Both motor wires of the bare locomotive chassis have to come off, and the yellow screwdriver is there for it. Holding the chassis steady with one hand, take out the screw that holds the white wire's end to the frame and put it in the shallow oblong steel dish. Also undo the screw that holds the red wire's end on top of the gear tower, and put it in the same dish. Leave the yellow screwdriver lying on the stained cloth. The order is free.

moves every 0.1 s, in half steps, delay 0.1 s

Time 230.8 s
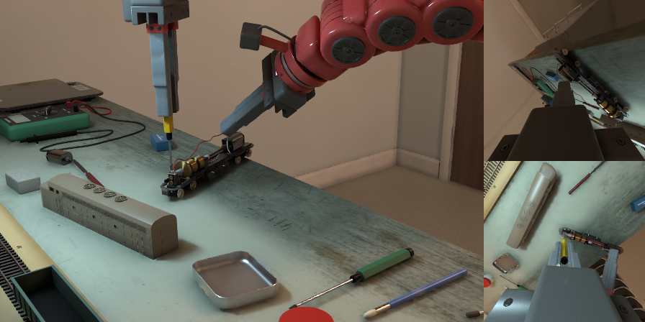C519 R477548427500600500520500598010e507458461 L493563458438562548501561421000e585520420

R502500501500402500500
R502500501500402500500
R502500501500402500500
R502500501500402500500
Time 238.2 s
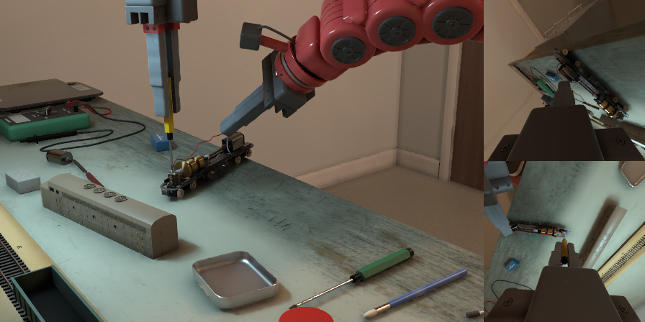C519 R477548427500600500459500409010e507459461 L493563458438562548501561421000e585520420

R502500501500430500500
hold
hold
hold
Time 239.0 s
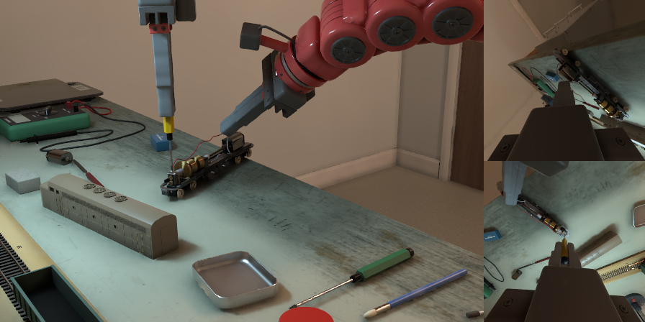C519 R477548427500600500504500400010e507459461 L493563458438562548501561421000e585520420

R503492502
R503488502
hold
hold
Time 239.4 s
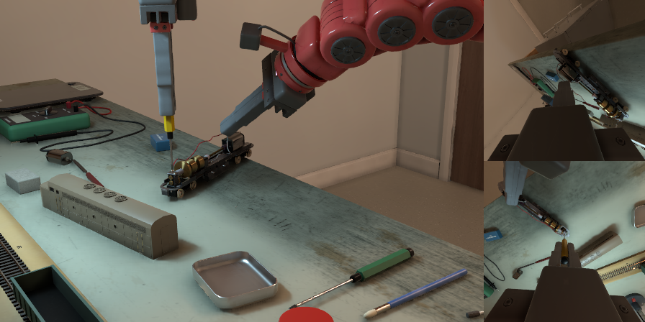C519 R477548427500600500503500400010e507458461 L493563458438562548501561421000e585520420

hold
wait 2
R503496500500504500500
R502496501500514500500
R502498501500530500500
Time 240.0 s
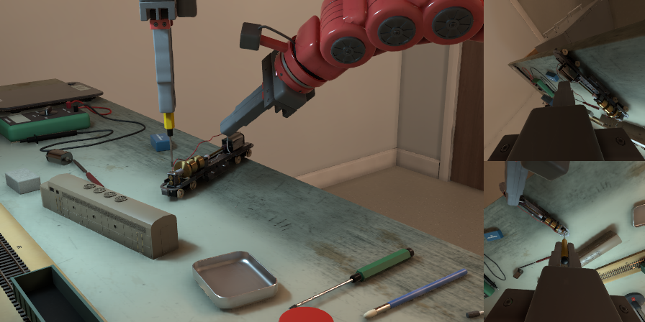C519 R477547427500600500503500400010e507458461 L493563458438562548501561421000e585520420

R502498501500546500500
R503498500500562500500
R503496500500574500500
R502496501500584500500
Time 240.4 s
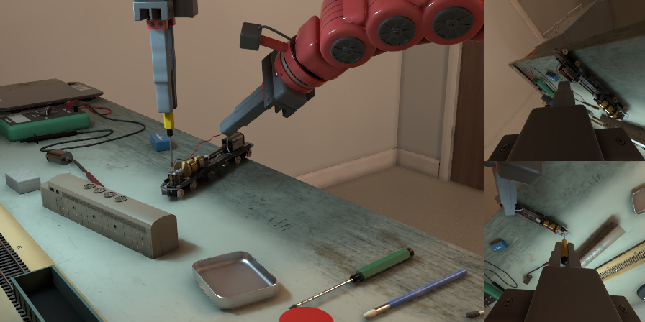C519 R477547427500600500481500402010e507458461 L493563458438562548501561421000e585520420

R502498501500590500500
R502498501500594500500e500506500 Le497500500
R502498501500594500500
R503496500502590501500
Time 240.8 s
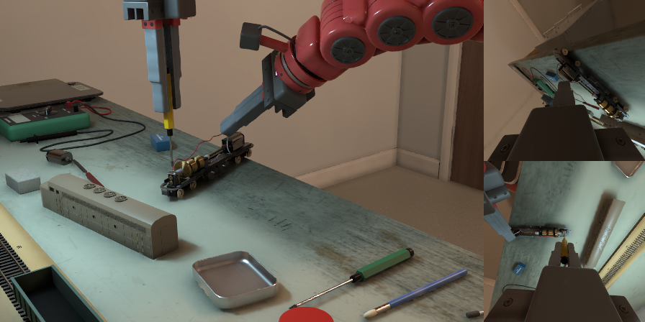C519 R477547427501600500437500422010e507458461 L493563458438562548501561421000e585520420

R503498500502582501500
R504498498502570501500
R503498500500556500500
R502496501500540500500
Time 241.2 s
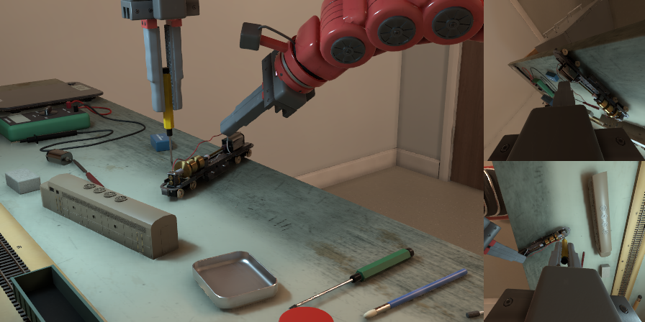C519 R477547427500600500408500460010e507458461 L493563458438562548501561421000e585520420

R502496501500524500500
hold
hold
hold
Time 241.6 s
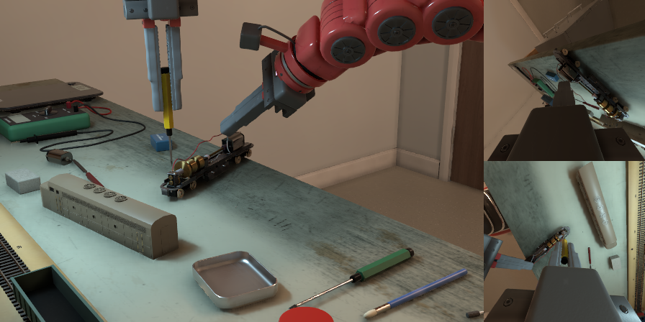C519 R477547427500600500403500477010e507458461 L493563458438562548501561421000e585520420

hold
R503500500
R503504500
hold
R502504501
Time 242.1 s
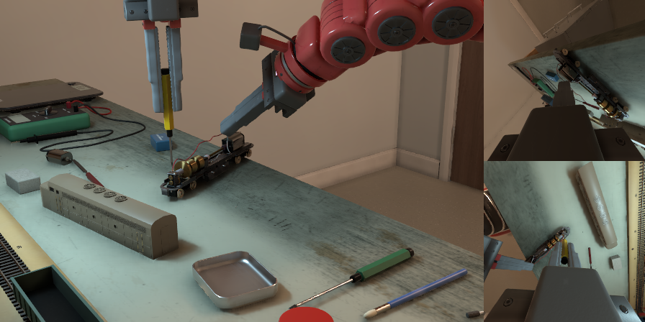C519 R477547427500600500403501477010e507458461 L493563458438562548501561421000e585520420

hold
hold
hold
R501500498
hold
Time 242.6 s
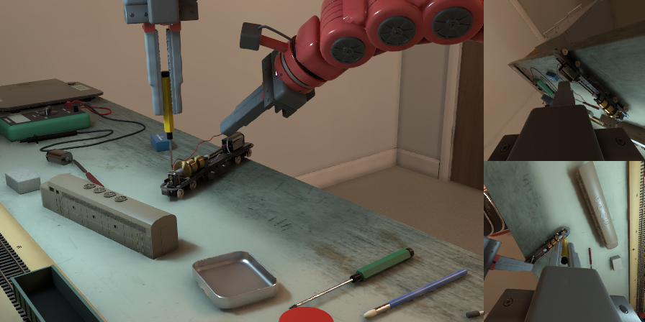C519 R477548427500600500403500477010e507458461 L493563458438562548501561421000e585520420

hold
hold
hold
hold
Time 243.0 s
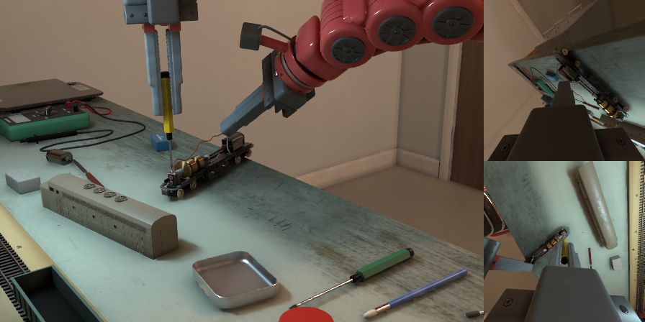C519 R477548427500600501403500477010e507458460 L493563458438562548501561421000e585520420

hold
R504500501499486502500
R503500502499466502500
R502500501498436499500
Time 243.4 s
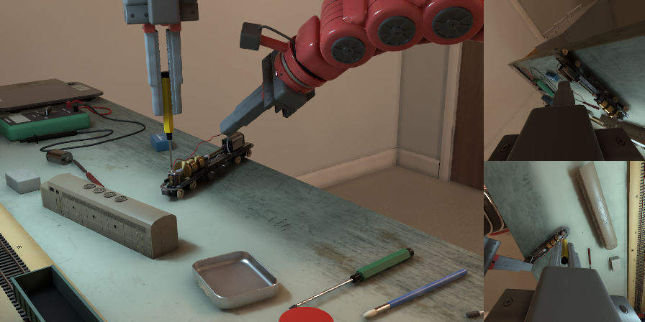C519 R477548427500600500404500474010e507458460 L493563458438562548501561421000e585520420

R500500503498410499500
R502500501500392500500
R502500501500384500500
R502500501500380500500
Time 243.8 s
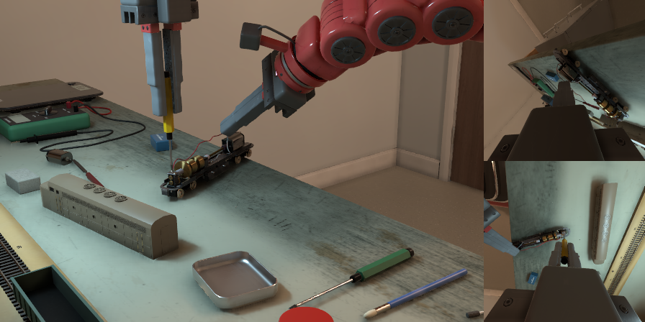C519 R477548427500600500427500432010e507459461 L493563458438562548501561421000e585520420

R502500501500380500500
R502500501500380500500
R502500501500380500500
R502500501500380500500
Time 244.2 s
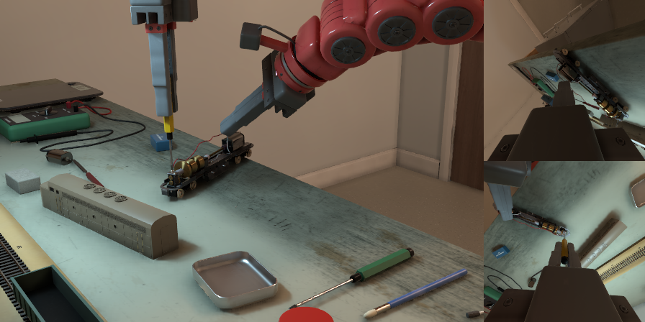C519 R477548427501600500486500401010e507459461 L493563458438562548501561421000e585520420

R503500502499386502500
R503500502499418502500
hold
hold
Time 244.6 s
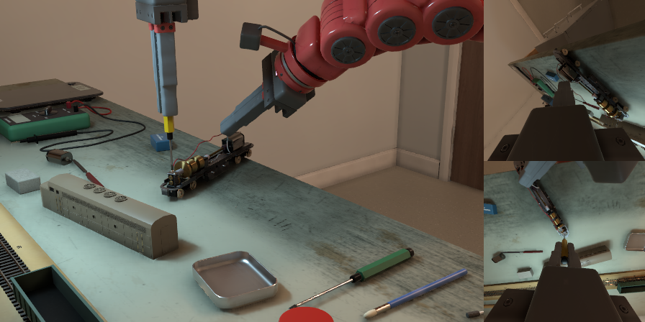C519 R477548427500600499542499409010e507459461 L493563458438562548501561421000e585520420

hold
hold
R504500501502500501500
hold
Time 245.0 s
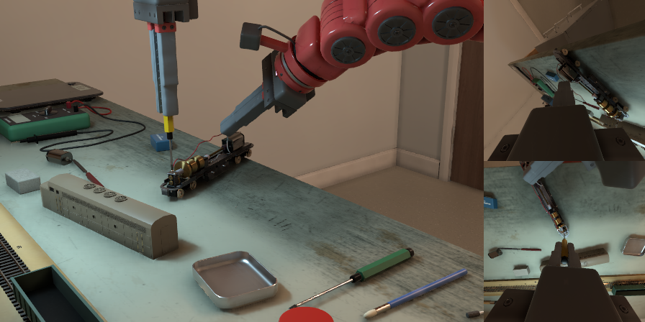C519 R477548427500600499545499411010e507459461 L493563458438562548501561421000e585520420

hold
R503494500
R503490500
R503488500
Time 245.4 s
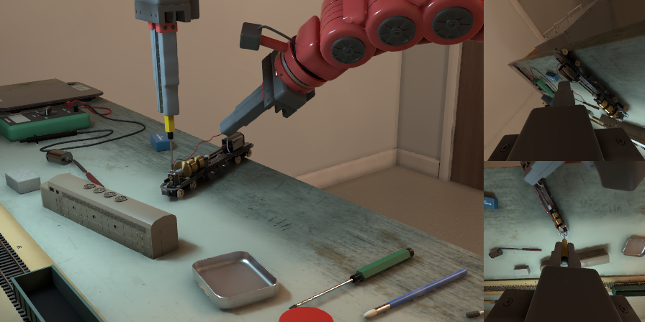C519 R477548427500600500546500411010e507458461 L493563458438562548501561421000e585520420

hold
hold
hold
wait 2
R502498501500504500500
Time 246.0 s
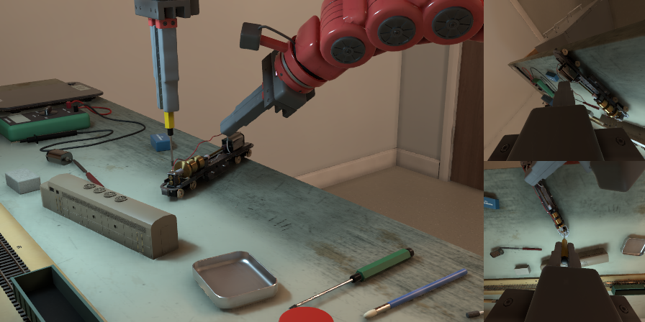C519 R477547427500600500545500411010e507458461 L493563458438562548501561421000e585520420

R502498501500510500500
R503498500500518500500
R503498500500526500500
R503498500500536500500
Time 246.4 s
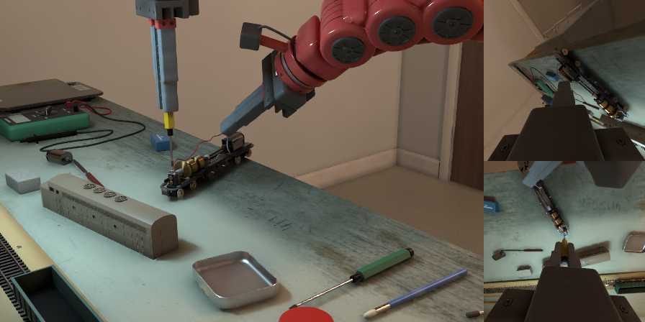C519 R477547427500600500540500408010e507458461 L493563458438562548501561421000e585520420

R502498501500544500500
R500496500500554500500
R500496500500562500500
R503496500500568500500
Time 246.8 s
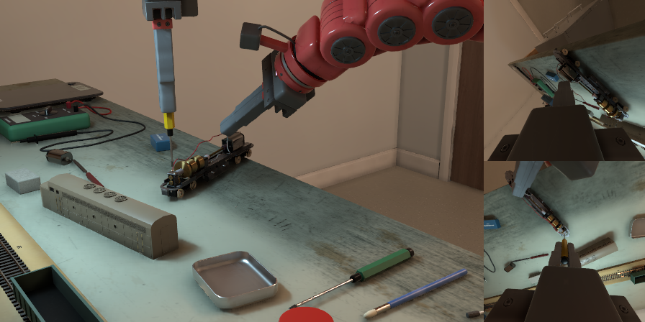C519 R477547427500600500515500401010e507458461 L493563458438562548501561421000e585520420

R503498500500576500500
R502498501500582500500e500506500 Le499500502
R502496501500588500500
R502496501500592500500
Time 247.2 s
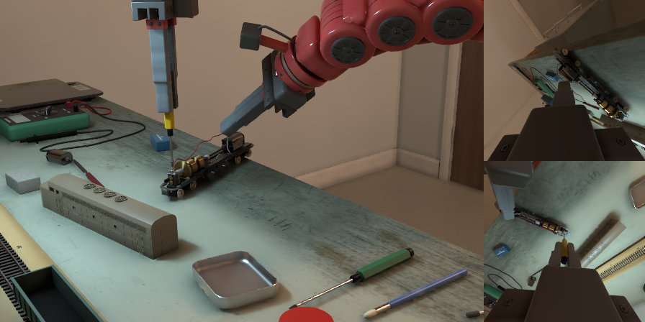C519 R477547427500600500472500404010e507458461 L493563458438562548501561421000e585520420

R503498502500596500500
R504498498502600501500
R504498498502602501500
R503498500500604500500
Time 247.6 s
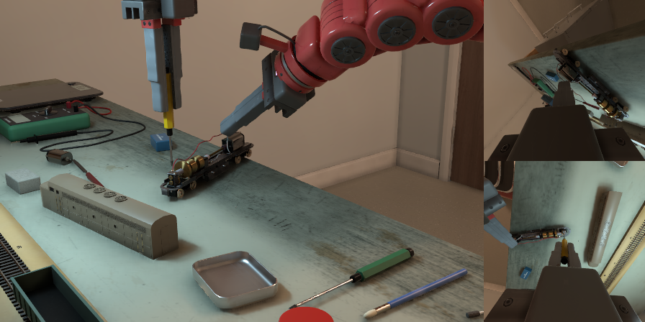C519 R477547427500600500427500432010e507458461 L493563458438562548501561421000e585520420

R502496501500604500500e500506500 Le497500500
R500496500500604500500
R500496500500604500500
R503498500500602500500
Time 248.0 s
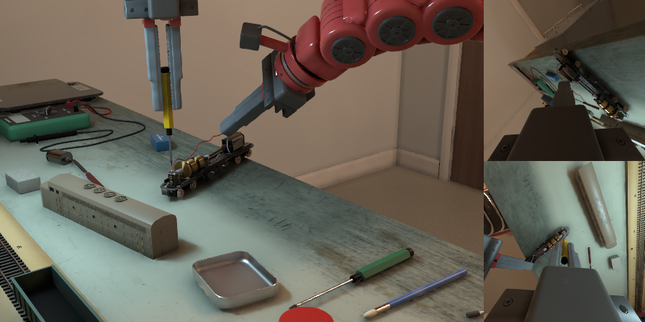C519 R477547427500600500401500484010e507458461 L493563458438562548501561421000e585520420

R503498502500598500500
R504498501500594500500
R503498500500590500500
R503498500500586500500
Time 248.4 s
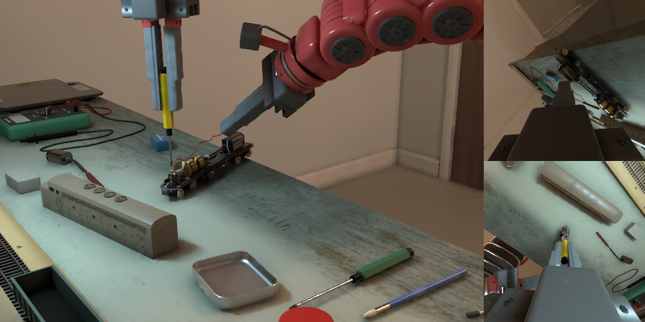C519 R477547427500600500407500538010e507457461 L493563458438562548501561421000e585520420

R500496500500578500500
R500496500500572500500e498504499 Le497500500
R500496500500564500500
R502498501500556500500
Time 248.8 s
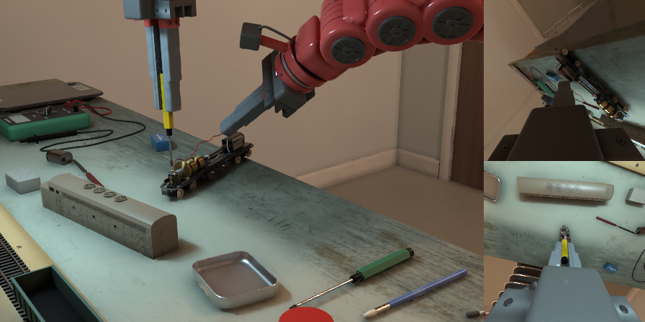C519 R477547427500600500433500574010e507457461 L493563458438562548501561421000e585520420

R502498501500548500500
R502498501500538500500
R503496500500530500500
R504496498502520501500
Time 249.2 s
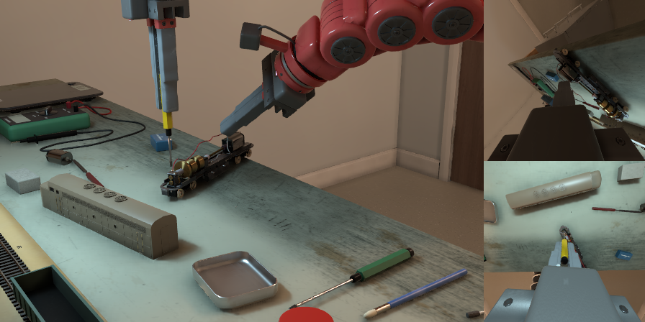C519 R477547427501600500456500590010e507457461 L493563458438562548501561421000e585520420

hold
hold
R500498500500502500500
hold
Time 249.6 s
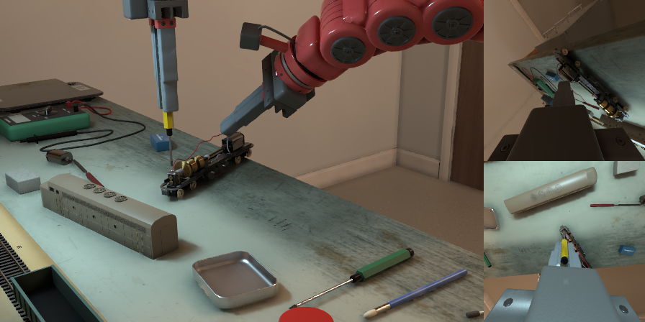C519 R477547427500600501461500592010e507457461 L493563458438562548501561421000e585520420

R502498501
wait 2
R502500501
R501502498
R501504498
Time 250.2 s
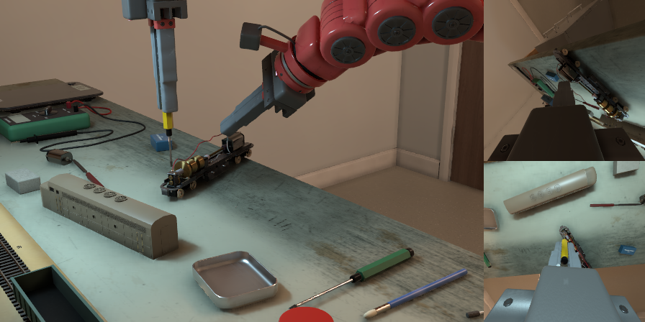C519 R477547427500600500461500592010e507457461 L493563458438562548501561421000e585520420

hold
R502502501
hold
hold
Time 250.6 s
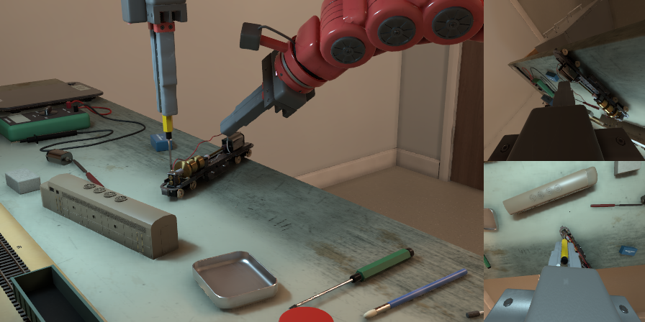C519 R477548427500600500461500592010e507458460 L493563458438562548501561421000e585520420

hold
R503500500
hold
hold
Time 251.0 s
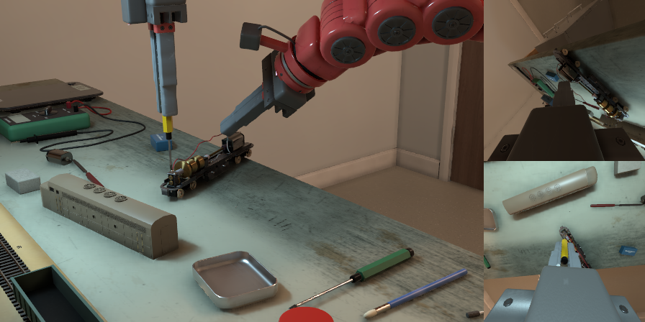C519 R477548427500600500461500592010e507458460 L493563458438562548501561421000e585520420

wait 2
R504500501499484502500
R504500501499466502500
R503500500500436500500
R503500500500410500500
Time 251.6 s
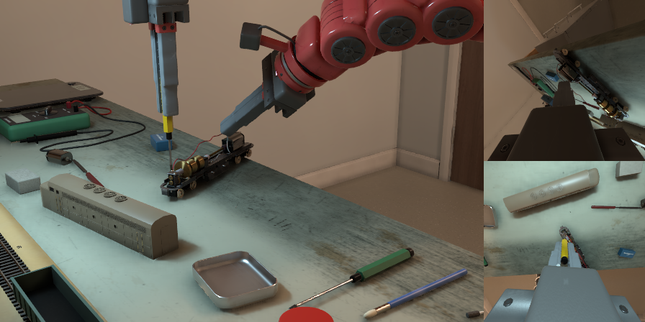C519 R477548427500600500455500589010e507458461 L493563458438562548501561421000e585520420

R503500500500394500500
R503500500500386500500
R503500500500384500500
R503500500500382500500
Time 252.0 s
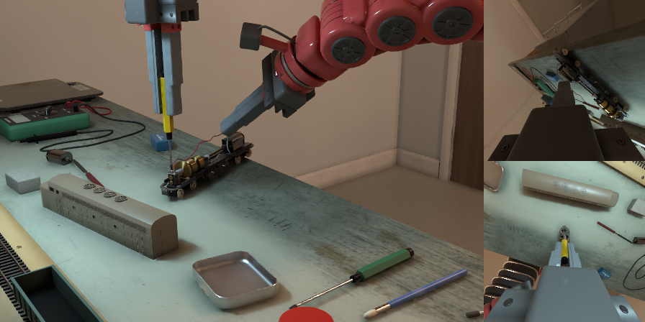C519 R477548427500600500416500554010e507458461 L493563458438562548501561421000e585520420

R503500500500382500500
R503500500500382500500
R503500500500382500500
R504500501500382500500
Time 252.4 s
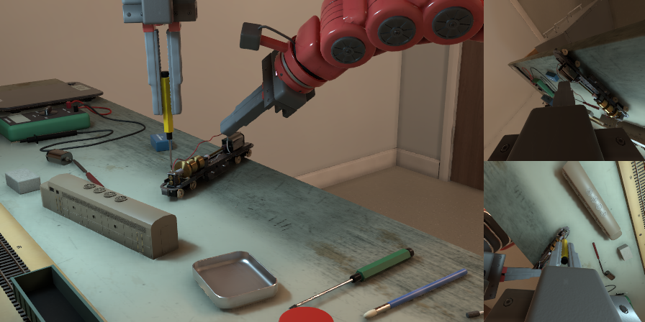C519 R477548427500600500400500491010e507458461 L493563458438562548501561421000e585520420

R504500501500384500500
R503500502500384500500
R503500502500384500500
R503500502500388500500
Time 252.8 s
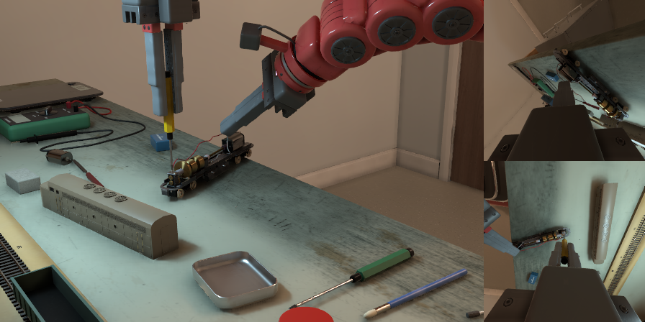C519 R477548427500600500427500432010e507458461 L493563458438562548501561421000e585520420

R502500501500420500500
R502500501500454500500
hold
hold
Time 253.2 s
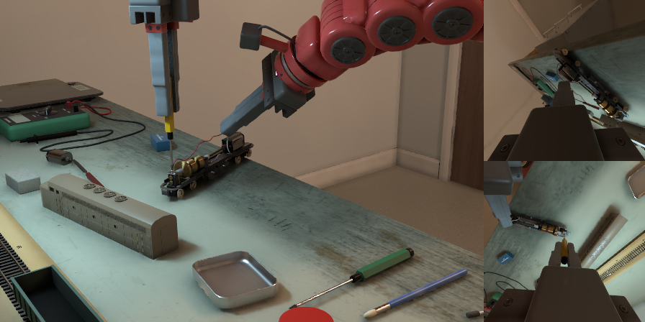C519 R477548427500600500469500405010e507459461 L493563458438562548501561421000e585520420

hold
hold
hold
hold
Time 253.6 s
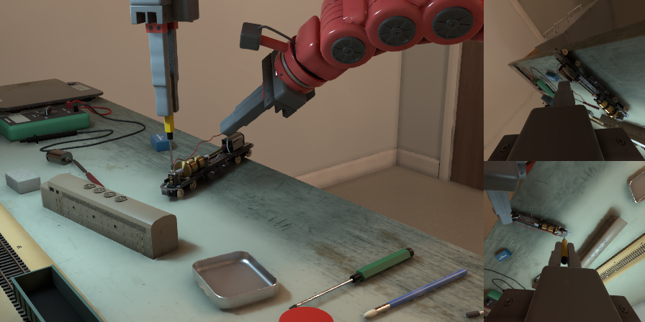C519 R477548427500600500471500404010e507459461 L493563458438562548501561421000e585520420

hold
R503494502
R503490502
R503488500
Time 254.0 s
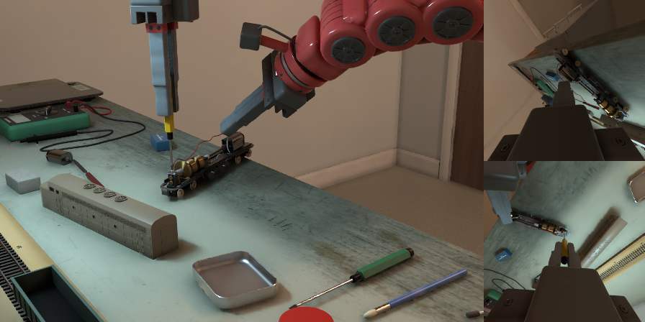C519 R477548427500600500471500404010e507459461 L493563458438562548501561421000e585520420

hold
hold
hold
hold
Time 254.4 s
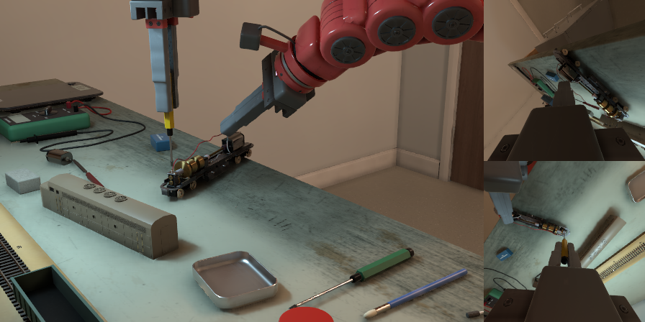C519 R477547427500600500471500404010e507458462 L493563458438562548501561421000e585520420

R503498502500502500500
R503498502500508500500
R502498501500520500500
R502498501500534500500
R503498500500550500500
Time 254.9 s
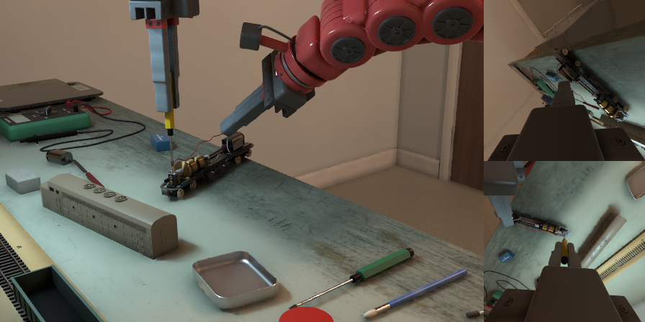C519 R477547427500600500465500406010e507458462 L493563458438562548501561421000e585520420

R503496500500566500500
R503496500500578500500
R503496500500588500500
R502498501500592500500
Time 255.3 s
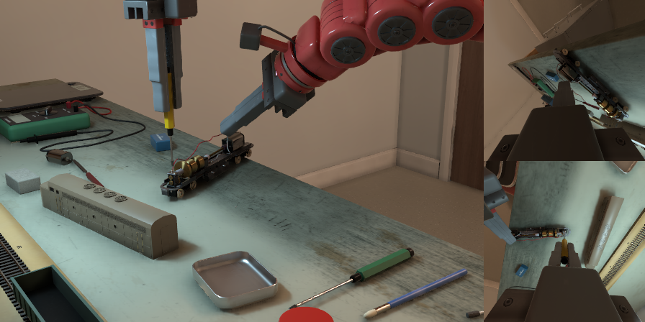C519 R477547427500600500433500425010e507458462 L493563458438562548501561421000e585520420

R500498500500594500500e498506496 Le497500500
R500496500500592500500
R501496498500586500500
R504498501500578500500
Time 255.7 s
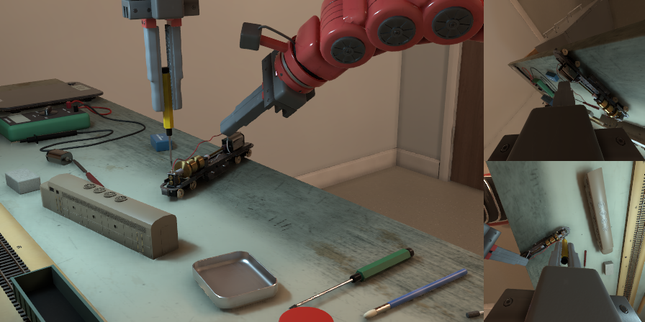C519 R477547427500600500405500469010e507458461 L493563458438562548501561421000e585520420

R504498501500564500500
R503498500500550500500
R502496501500532500500
R500496500500518500500
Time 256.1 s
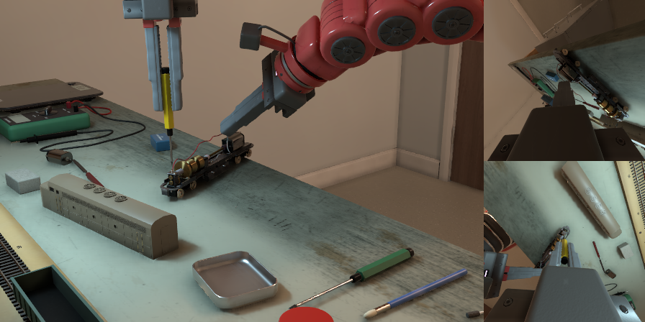C519 R477547427500600500400500504010e507457461 L493563458438562548501561421000e585520420

hold
R503498500
R503498500
hold
hold
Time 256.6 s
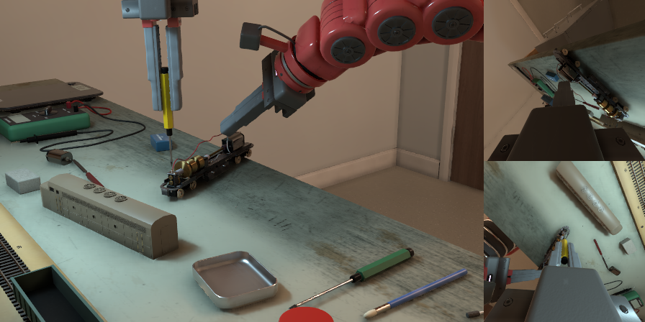C519 R477547427500600500400500509010e507457461 L493563458438562548501561421000e585520420

R503500500
R503502500
R503504500
R502504501
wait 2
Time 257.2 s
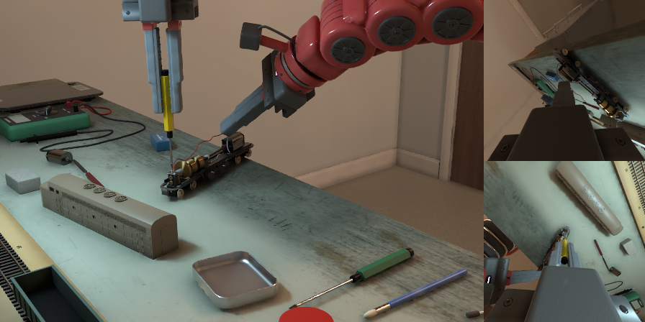C519 R477548427500600500400500509010e507458461 L493563458438562548501561421000e585520420

hold
R503500500
hold
hold
hold
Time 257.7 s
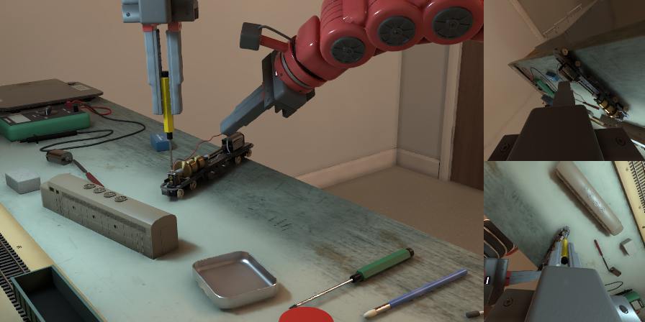C519 R477548427500600500400500509010e507458461 L493563458438562548501561421000e585520420

hold
hold
R500496500
R500492500
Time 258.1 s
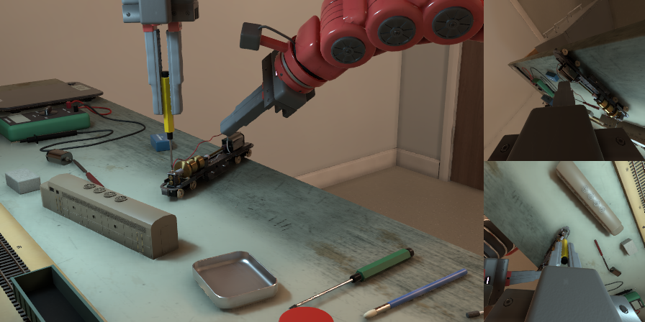C519 R477548427500600500400500509010e507458461 L493563458438562548501561421000e585520420

hold
R502492501
R504496501
R503498500
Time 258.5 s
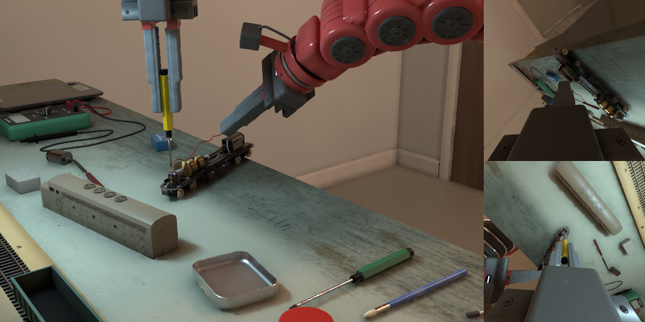C519 R477547427500600500400500509010e507458461 L493563458438562548501561421000e585520420

R503500500
R503502500
hold
R502500501
R502500501
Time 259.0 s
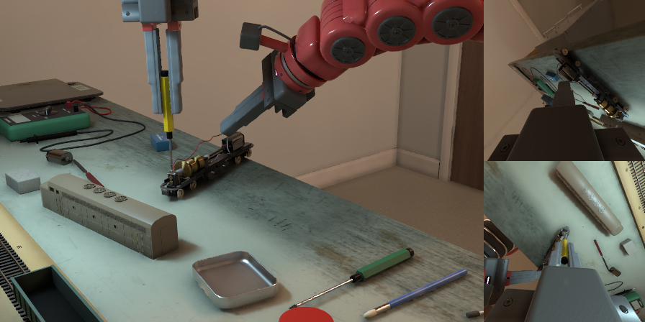C519 R477548427500600500400500509010e507458461 L493563458438562548501561421000e585520420

hold
hold
hold
hold
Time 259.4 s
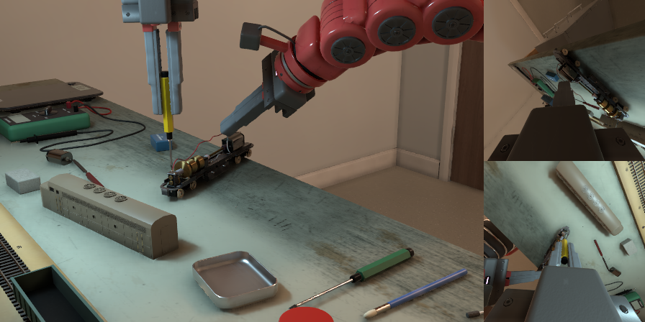C519 R477548427500600500400500509010e507458461 L493563458438562548501561421000e585520420

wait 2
R502500501500484500500
R502500501500466500500
R502500501500436500500
R502500501500410500500
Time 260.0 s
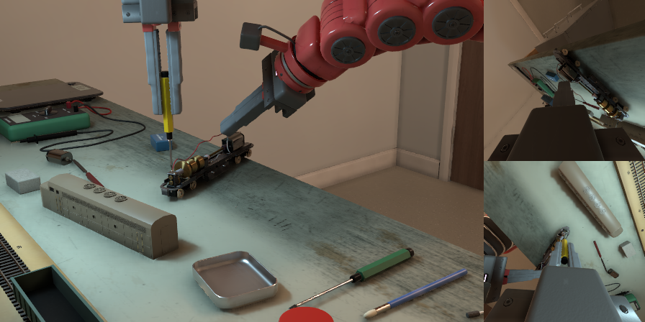C519 R477548427500600500400500502010e507458461 L493563458438562548501561421000e585520420

R502500501500392500500
R503500500500384500500
R503500500500384500500
R503500500500382500500
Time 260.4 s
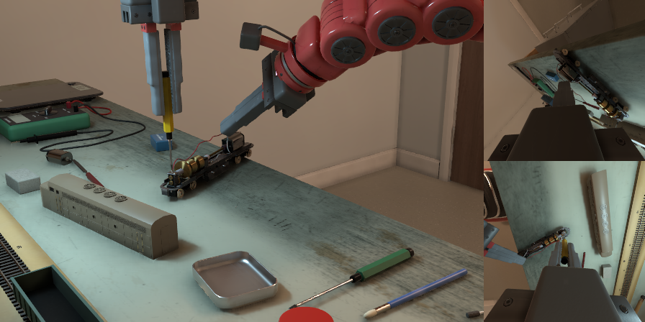C519 R477548427500600500413500450010e507459461 L493563458438562548501561421000e585520420

R504500501500382500500
R503500502500382500500
R503500502500382500500
R503500502500382500500
